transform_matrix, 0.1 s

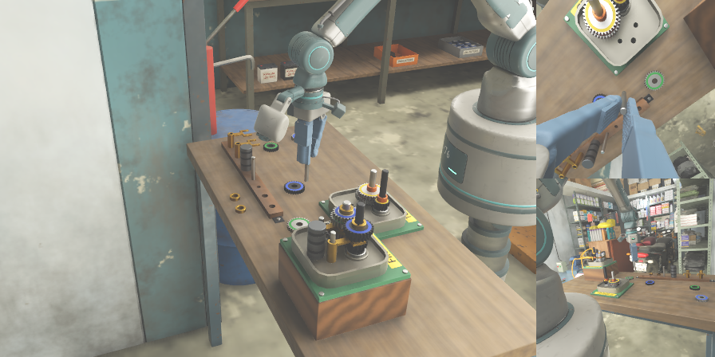R 610 167 940, 1 0 -100, 72 70 1, 8. Base. Camera 846 1301 1567, -11 -85 -51, -99 13 0
matrix: -0.698 0.716 0.015 0.610 0.716 0.699 0.000 0.167 -0.010 0.010 -1.000 0.940; gripper: 0.008
base: 0.000 0.000 0.000

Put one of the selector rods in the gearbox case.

matrix: -0.820 0.573 0.006 0.558 0.573 0.820 0.002 0.214 -0.003 0.005 -1.000 0.937; gripper: 0.000
